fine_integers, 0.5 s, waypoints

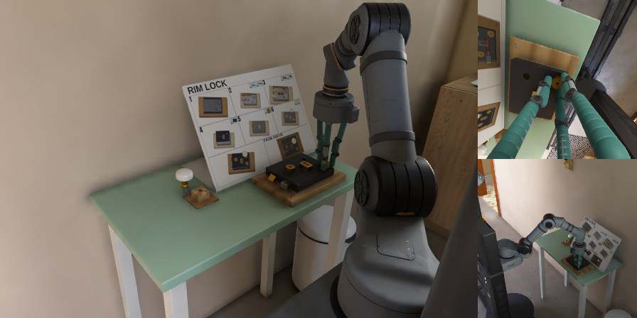R 464 -374 63, 0 0 -100, -52 -86 0, 25. Base. Camera -94 402 558, 68 -56 -47, -63 -78 1
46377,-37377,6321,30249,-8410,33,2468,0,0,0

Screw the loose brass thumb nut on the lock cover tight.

46369,-37377,6382,28791,-12626,67,3968,-1,80,1
